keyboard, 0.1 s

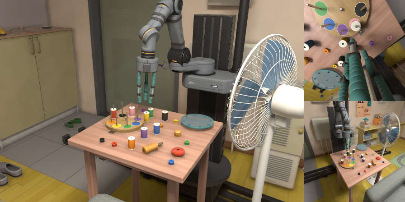R -31 452 1198, -7 100 -5, -86 -3 51, 41. Base. Camera 550, 0 36 93, 100 0 0

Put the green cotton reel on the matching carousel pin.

> d6 f8 w2 i1 e1 l1
